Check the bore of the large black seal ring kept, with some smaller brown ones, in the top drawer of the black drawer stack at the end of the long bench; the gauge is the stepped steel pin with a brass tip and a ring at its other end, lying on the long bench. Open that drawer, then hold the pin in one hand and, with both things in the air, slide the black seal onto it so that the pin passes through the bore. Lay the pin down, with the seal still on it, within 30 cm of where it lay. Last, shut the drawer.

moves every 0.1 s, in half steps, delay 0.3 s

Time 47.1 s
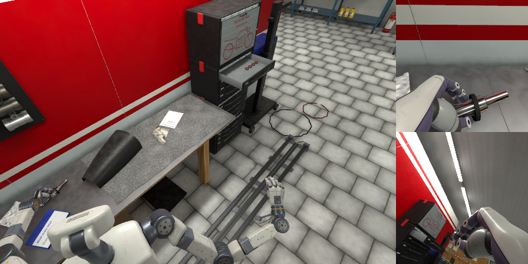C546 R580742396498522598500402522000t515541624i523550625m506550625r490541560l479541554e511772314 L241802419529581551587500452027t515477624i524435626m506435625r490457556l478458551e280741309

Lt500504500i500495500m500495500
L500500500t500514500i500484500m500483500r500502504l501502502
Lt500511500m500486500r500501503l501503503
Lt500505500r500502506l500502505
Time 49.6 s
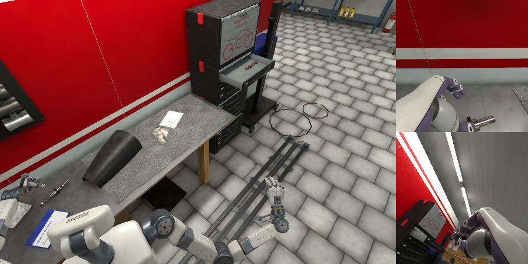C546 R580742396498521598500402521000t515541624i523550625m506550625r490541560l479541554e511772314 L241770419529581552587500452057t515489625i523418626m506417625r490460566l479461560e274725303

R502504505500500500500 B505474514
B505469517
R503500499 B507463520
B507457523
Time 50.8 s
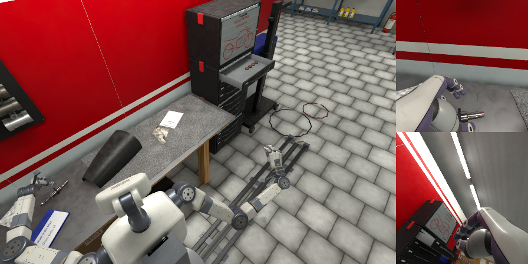C546 R591742454482521596496402521000t515541624i523550625m506550625r490541560l479541554e537772362 L254770421520581556594500467057t515489625i523418626m506417625r490460566l479461560e306725313

B497426538
B495425539
B493425539
B490425538
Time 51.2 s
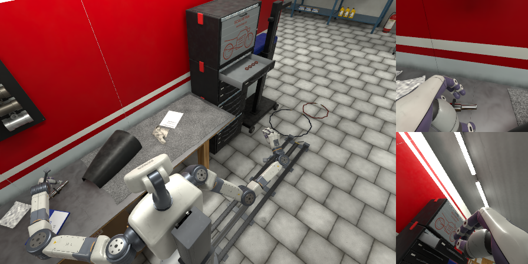C546 R597742491472521594494402520000t515541624i523550625m506550625r490541560l479541554e553772394 L265770422514581557597500477057t515489625i523418626m506417625r490460566l479461560e328725320

B488427537
B487429537
B486431537
B484435535
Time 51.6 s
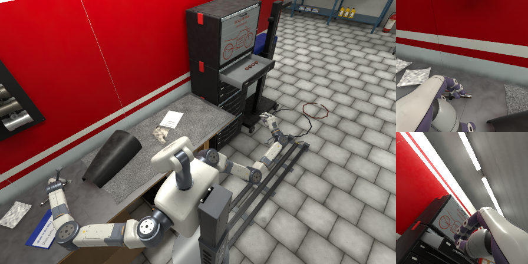C546 R602742528462521590492402520000t515541624i523550625m506550625r490541560l479541554e570772426 L280770422507581559599500488057t515489625i523418626m506417625r490460566l479461560e354725327

B483439533
B483443531
B482446529
B483451527
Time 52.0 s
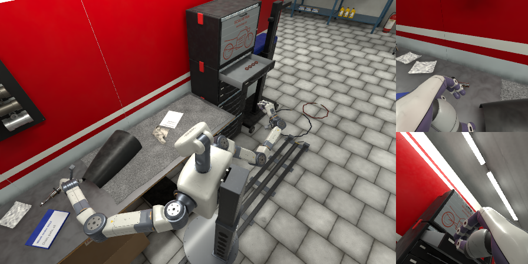C546 R605742558453521586490402519000t515541624i523550625m506550625r490541560l479541554e584772456 L294770421501581559600500498057t515489625i523418626m506417625r490460566l479461560e380725335

B484456525
B484461522
B486466519
L499500497 B488472516
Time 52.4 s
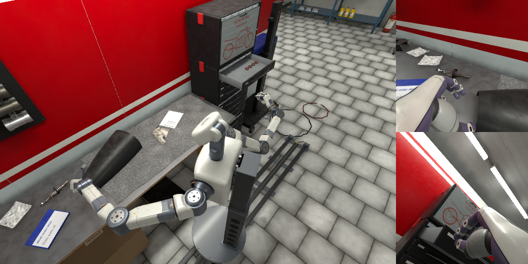C546 R607742586445521581488402518000t515541624i523550625m506550625r490541560l479541554e594772480 L311770420496581559600500508057t515489625i523418626m506417625r490460566l479461560e402725341

B490478513
B492483510
B494489507
B497494504
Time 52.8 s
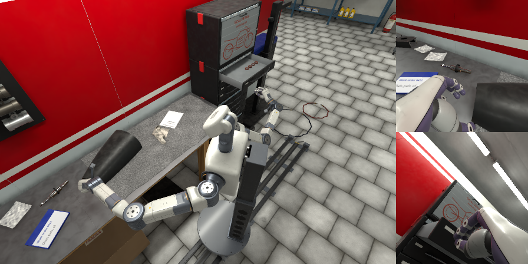C546 R607742602440521577487402517000t515541624i523550625m506550625r490541560l479541554e601772495 L322770419492581558599500514057t515489625i523418626m506417625r490460566l479461560e417725345

hold
hold
hold
hold
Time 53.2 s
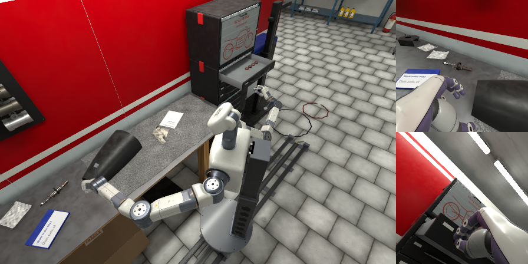C546 R607742608438521576487402517000t515541624i523550625m506550625r490541560l479541554e603772501 L326770418491581558599500516057t515489625i523418626m506417625r490460566l479461560e423725347

hold
hold
hold
hold
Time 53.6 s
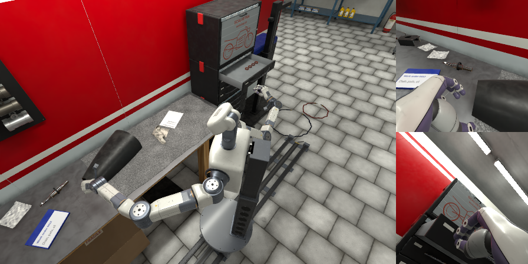C546 R607742608439521576487402517000t515541624i523550625m506550625r490541560l479541554e603772501 L326770418491581558599500516057t515489625i523418626m506417625r490460566l479461560e423725347

hold
R497500505
R483502534495498496500
R468504562492494494500
R461504566492494494500
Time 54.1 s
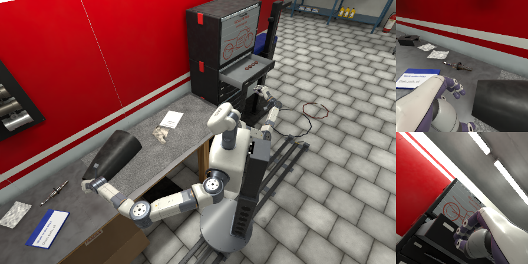C546 R607742608439521576487402517000t515541624i523550625m506550625r490541560l479541554e603772501 L326770418491581558599500516057t515489625i523418626m506417625r490460566l479461560e423725347

R465502550
R466500537
R463498535
R450500549
